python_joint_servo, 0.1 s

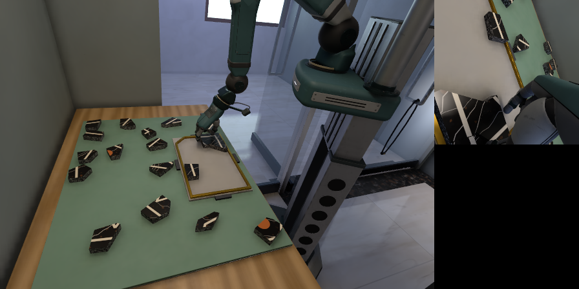R joints -22 51 132 -34 -34, 426 144 47, 11 -32 -94, 64 74 -18, 31, tips 15 15 124, 15 78 125, 6 43 74. Torso joints 808. Base. Camera 261 866 515, 13 -82 -56, -97 -23 11
arm.servo_j([-0.391, 0.896, 2.303, -0.593, -0.589])
arm.gripper.move(0.031)
arm.move_thumb(0.015, 0.015, 0.124)
arm.move_index(0.015, 0.078, 0.125)
arm.move_middle(0.006, 0.043, 0.074)
torso.move(0.808)
base.move(0.000, 0.000, 0.000)

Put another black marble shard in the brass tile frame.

arm.servo_j([-0.385, 0.896, 2.314, -0.603, -0.594])
arm.gripper.move(0.032)
arm.move_index(0.015, 0.078, 0.126)
